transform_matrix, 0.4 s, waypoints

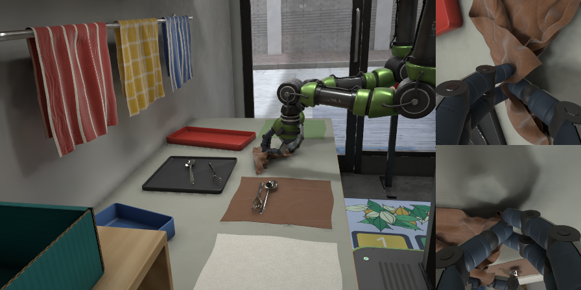R 458 -4 28, 0 53 -85, -99 14 9, 0, tips 0 -5 145, 12 3 148, -12 0 146. L 532 95 56, 57 -36 -74, -63 39 -67, 0, tips 0 7 146, 12 -3 147, -12 -3 148. Base. Camera 381 1334 515, 24 -91 -33, -97 -24 -6
right matrix: -0.165 -0.986 -0.004 0.458 -0.835 0.138 0.533 -0.004 -0.525 0.091 -0.846 0.028; gripper: 0.000; thumb: 0.000 -0.005 0.145; index: 0.012 0.003 0.148; middle: -0.012 0.000 0.146
left matrix: -0.531 -0.629 0.567 0.532 -0.847 0.391 -0.360 0.095 0.005 -0.672 -0.741 0.056; gripper: 0.000; thumb: 0.000 0.007 0.146; index: 0.012 -0.003 0.147; middle: -0.012 -0.003 0.148
base: 0.000 0.000 0.000

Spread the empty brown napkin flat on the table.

right matrix: -0.166 -0.986 -0.004 0.456 -0.835 0.138 0.533 -0.005 -0.525 0.092 -0.846 0.031; thumb: 0.000 0.012 0.136; index: 0.012 -0.012 0.140; middle: -0.012 -0.013 0.140
left matrix: -0.531 -0.629 0.568 0.534 -0.847 0.391 -0.360 0.098 0.004 -0.672 -0.740 0.062; thumb: 0.000 -0.012 0.136; index: 0.012 0.012 0.140; middle: -0.012 0.013 0.140
